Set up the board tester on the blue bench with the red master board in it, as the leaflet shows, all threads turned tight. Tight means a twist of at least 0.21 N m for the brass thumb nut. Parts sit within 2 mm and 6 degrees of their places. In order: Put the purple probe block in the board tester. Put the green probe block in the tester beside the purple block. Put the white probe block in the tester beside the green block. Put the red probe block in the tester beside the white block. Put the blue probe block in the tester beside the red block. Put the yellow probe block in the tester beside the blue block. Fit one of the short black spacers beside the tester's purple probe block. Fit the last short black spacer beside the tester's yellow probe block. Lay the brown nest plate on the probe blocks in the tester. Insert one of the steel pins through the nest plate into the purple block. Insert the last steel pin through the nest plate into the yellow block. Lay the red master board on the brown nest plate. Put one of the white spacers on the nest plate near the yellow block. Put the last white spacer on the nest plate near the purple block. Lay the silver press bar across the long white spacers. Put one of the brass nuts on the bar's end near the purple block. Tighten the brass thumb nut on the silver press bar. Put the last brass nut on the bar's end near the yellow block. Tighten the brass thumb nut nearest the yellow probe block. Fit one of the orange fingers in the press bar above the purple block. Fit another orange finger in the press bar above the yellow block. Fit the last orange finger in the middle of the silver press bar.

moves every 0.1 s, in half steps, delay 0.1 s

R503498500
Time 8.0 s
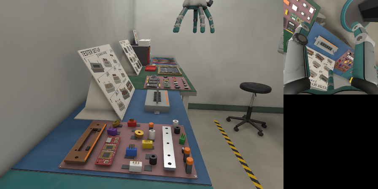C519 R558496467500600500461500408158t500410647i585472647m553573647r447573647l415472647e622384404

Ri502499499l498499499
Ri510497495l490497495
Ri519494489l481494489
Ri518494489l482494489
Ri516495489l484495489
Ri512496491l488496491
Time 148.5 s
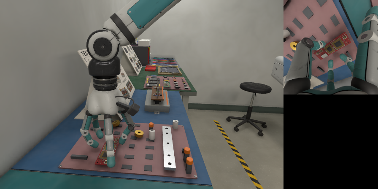C519 R478571357500600500400500508057t500463646i611464631m522529647r479529647l389464631e563451372

R503508500
hold
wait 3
R503496503
hold
hold
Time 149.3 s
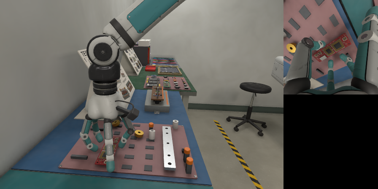C519 R478573357500600500400500508057t500463646i611464631m522529647r479529647l387463629e562453372

hold
R502506501
R503516500
R503518500
R502516501
hold
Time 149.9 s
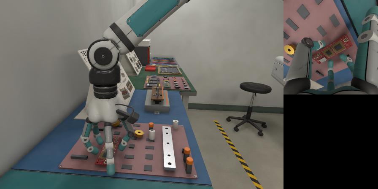C519 R478576356500600500400500508057t500463646i611464631m522529647r479529647l387463629e561454372

hold
R503498500r499501500
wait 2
Rr500501500
Rt500503500i502500498m498497500r502497500
Rt500505500m497496500r503496500
Rm497496500r503496500
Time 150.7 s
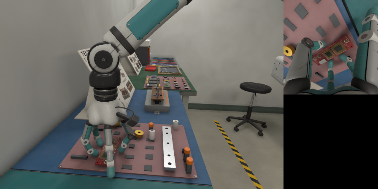C519 R478577357500600500400500508056t500464646i611464631m521529647r479529647l387463629e561455372

Rt500505500m497496500r503496500
Rt500505500m497496500r503496500
Rt500502499i502499498m498498499r502498499
Rt500504498i499500500m497497498r502497498l503501503
Ri497501503m498497498l506502505
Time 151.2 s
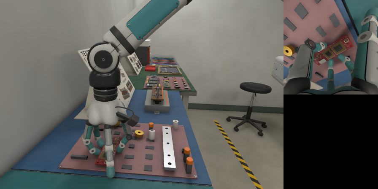C519 R478577357500600500400500508045t500469647i610464632m518524647r482524647l387463629e561455372

Rt500506498i496501503m498496499r502496499l507502506
Ri497501502l506502505
Ri498501502l506502505
Ri495501503
hold
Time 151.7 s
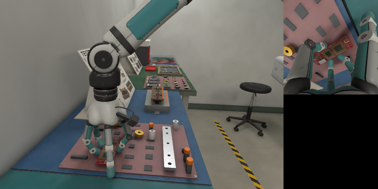C519 R478577357500600500400500508044t500470646i605466636m517524647r483524647l396466637e561455372

R503486503m499496498l500500499
R503466503i496502503l499500499
R505444507i495502503r502496498l499500499
R511426518l504501502
R520424544
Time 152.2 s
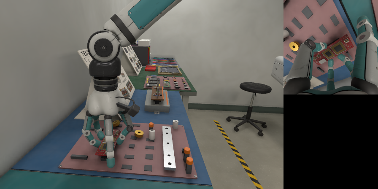C519 R479569358500600499400500508043t500470646i597469641m517524646r483524646l398467638e563451372

R534440577m499496499r501496499l504501503
R544458602l503501502
R548468613
R550474617
R550476617
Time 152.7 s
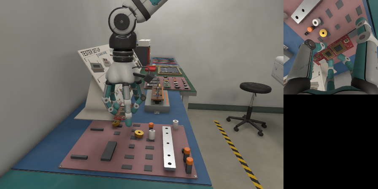C519 R489556381499600499400499508044t500470646i595469642m518524646r483524647l404469642e572436383

R551474615
R551474615
R550474617
R550474617501500498500
R551476615
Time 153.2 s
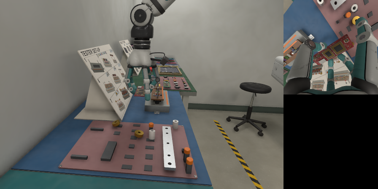C519 R503549416500600499400500508044t500470646i595469642m517524646r483524647l404469642e583425399

R551476615
R550474617
R550476617501500498500
R548492607r500495498
R543518595
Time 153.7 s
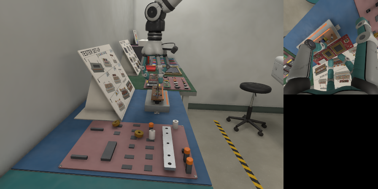C519 R515544444500600499400500508044t500470646i595469642m517524646r483524647l404469642e590422408

R531544571
R516564540
R508566515
R504554501
R503532500
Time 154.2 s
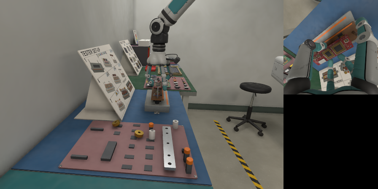C519 R520558457501600499400501508044t500469646i595469642m517524646r482523646l404469642e587428417

hold
R503500500
Rm500495499r502496499
hold
hold
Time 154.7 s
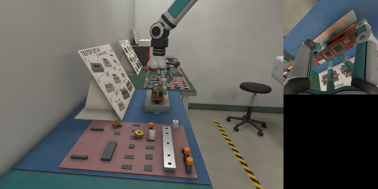C519 R520561457500600500400500508044t500469646i595469642m518523646r482523646l404469642e586430418

hold
R501498498
hold
hold
hold
R499502502500502497500
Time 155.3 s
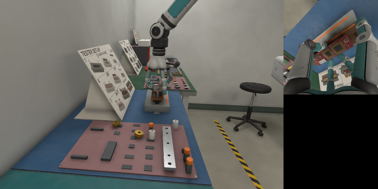C519 R520561457500600500400500508044t500469647i595469642m518523647r483524646l404469642e586430418

R497504503500504494500
R499506502
R500504500
R503502500
R503500500
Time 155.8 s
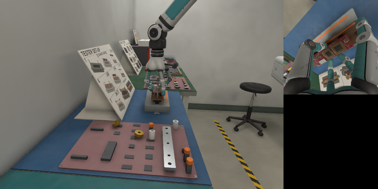C519 R520563457503600499401503510044t500469647i595469642m518523647r483524646l404469642e584432419

R503502500
hold
Rm498496499r500495499
R502500501
R503502500
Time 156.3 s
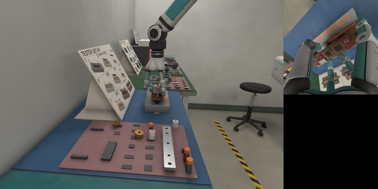C519 R520563457503600500401503510044t500469647i595469642m518523647r482523647l404469642e584432419

R503502500
R503502500
hold
hold
hold
hold
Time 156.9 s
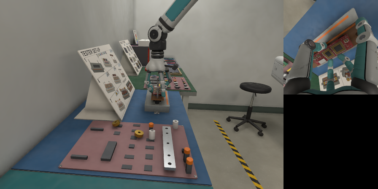C519 R520564457503600500401503510044t500469647i595469642m517523647r482523647l404469642e583433419

Rt500503499m500498499r501498499
Rt500499500m500499500r501500500
Rm500501500r500501500
Rm501501500r499501500
Rt500499500m501501500r498501500
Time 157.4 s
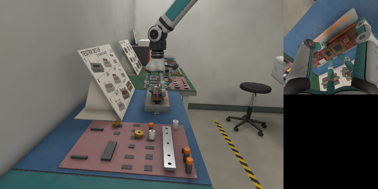C519 R520564457503600500401503510045t500468647i595469642m518524647r482524647l404469642e583433419

Rm501501500r498501500
Rt500495500i501500499m503504500r497504500l499500499
Rt500496500i509497494m503505500l491497494
Rt500498500i512496492r498504500l488496492
Ri511496493l488496492
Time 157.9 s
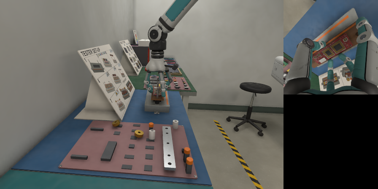C519 R520564457503600500401503510054t500464647i597469641m520528647r479527647l402468640e583433419

Ri509497493l491497493
Ri506498495
Rl497499497
Ri504499496
Ri503499497
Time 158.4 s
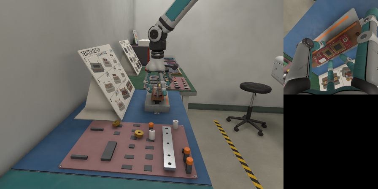C519 R520564457503600500401503510057t500464647i611464631m521530647r478530647l388463630e583433419

R501488498t500504500m497496500r503497500l499500499
R501470498t500508500m495493500r505494500
R505450485t500510500m494491500r506491500
R509434465t500506500m496495500r506491500
R514438438500504500500t500506499m496495499r504495499
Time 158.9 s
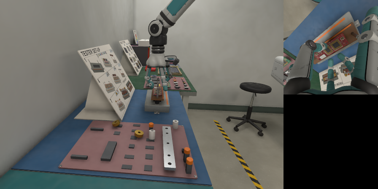C519 R520555453503600500401503510038t500473647i611464631m516522647r484522647l387463629e588427415

R520460412500508500500t500502499m498498499r502498499
R525482392500508500500t500505498i499500500m497495498r502497498l503501503
R524494383499508502500t500502500i502499498m499498500r501499500l499500500
R524498383499508502500t500502499i501500499m499498499r501498499l501500501
R524500383499510502500t500503499i499500500m498498499r502497499l503501503
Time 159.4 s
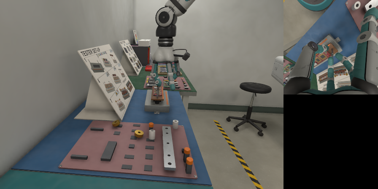C519 R526549425502600500402502517029t500478646i610464632m513518646r487518646l388464630e595417401

R525502385499510502500t500499500i502499498m500501500r500501500l499500499
R527506386499510502500t500501500i502499498m499499500r501499500l499500499
R524522399499508502500t500502499i501500499m499498499r501499499l502500501
R518544421499504502500i497501502r501498499l504501504
R512562447499502502500i496502503l504501503
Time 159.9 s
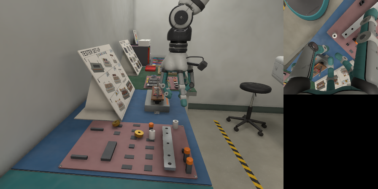C519 R531553399501600501403500525025t500480645i608465634m512516645r488517645l392465634e599414391

R508570472i498501502l502501502
R505562491l503501502
R503548500i502499499l504501503
R503528500l503501502
R503512500l503501502
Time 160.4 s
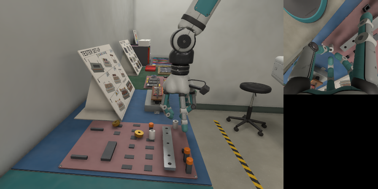C519 R532569393500600500403500525023t500481644i603466638m511516645r488516645l398467638e588420389

Ri499500501
Ri498501501l502501502
Rl502501501
R502502501t500502499i498501501m498498499r502498499
R503514500t500503499i495502503m498497499
R503522500502500501500i493502504r502498499l504501502
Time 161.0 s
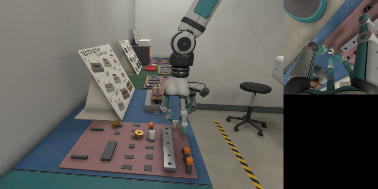C519 R532570393500600500403500525022t500481644i601467639m511515644r489516644l402468641e587421389

R503522500t500495503i513496490m503504502r497504502l485495489
R502514501i512496491r497504503l488496491
Rt500495503i512496491l488496490
Ri506498495m501502501l494498495
hold
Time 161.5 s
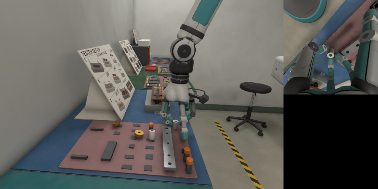C519 R532575393500600501403500525028t500478647i610464632m513518646r487518647l390464631e583424389

R503498500
Rt500504501m498497500r502497500
hold
Rt500505500m498497500r502497500
Rt500506499m498497500r502497500
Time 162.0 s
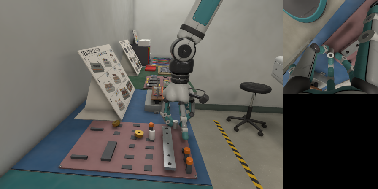C519 R532575393500600501403499525023t500481648i612464630m511516646r489516647l387463629e583424389

Rm498497500r502497500
Rm498497500r502497500
Rt500503499m498497500
Rt500504498m498497500r502497500
Rt500506497r502496499
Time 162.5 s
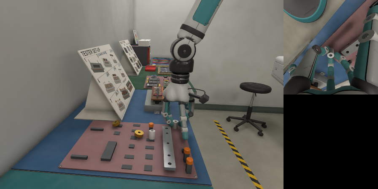C519 R532575393500600501403499525017t500485647i612464630m510513647r490514648l387463629e583424389

Rm498497500r502495499
Rt500507497m497496499r504493497
Rm497495497
hold
R502490501
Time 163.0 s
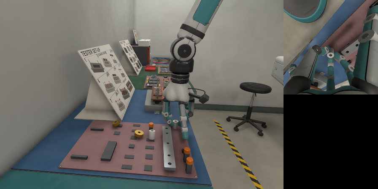C519 R532575393500600501403499525015t500485647i612464630m509512648r490513648l387463629e583424389

R502472501
R502450504
R501432508
R492426528
R483432554
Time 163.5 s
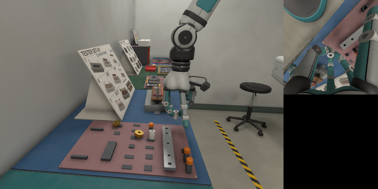C519 R532563394499600501403499525015t500485647i612464630m509512647r490513649l387463629e590419389

R475442578
R469450595
R466456600
R467460603500500500500
R469464597
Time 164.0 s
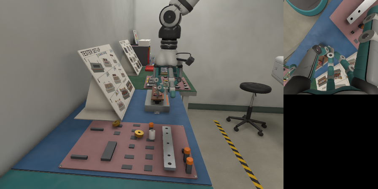C519 R524549417500600500403500525015t500485647i612464630m509512647r490513648l387463629e595416397

R472470587
R478482568501500498500
R485496545
R493504523500500500500
R499502510
